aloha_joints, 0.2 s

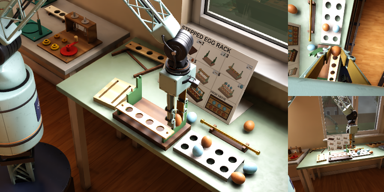R joints 32 36 101 0 42 19, 691 -417 157, 2 -2 -100, -78 -63 -1, 42. Torso joints 56. Base. Camera 321 -1685 1390, 14 75 -65, 98 -18 1
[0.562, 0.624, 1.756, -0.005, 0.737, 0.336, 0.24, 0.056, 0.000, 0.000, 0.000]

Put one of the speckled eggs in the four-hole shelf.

[0.547, 0.591, 1.859, -0.001, 0.688, 0.355, 0.23, 0.056, 0.000, 0.000, 0.000]
